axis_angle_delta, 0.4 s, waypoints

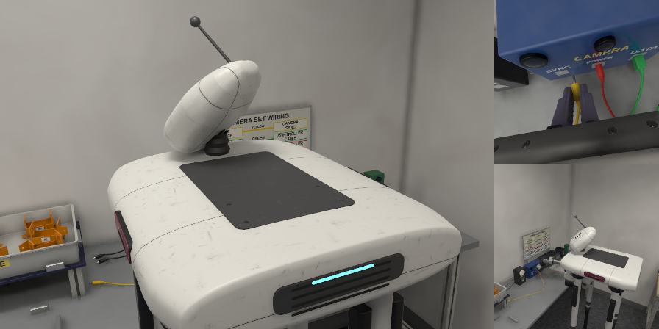R 777 -184 99, 56 0 -83, 0 -100 0, 11. Base. Camera -637 278 838, 87 -37 -32, -40 -92 -3

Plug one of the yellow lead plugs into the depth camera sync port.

position: 0.4 -0.2 -0.6; rotation: 0.04 -0.14 -0.99 0.2; gripper: 0.0
base: 0.0 -0.1 0.0
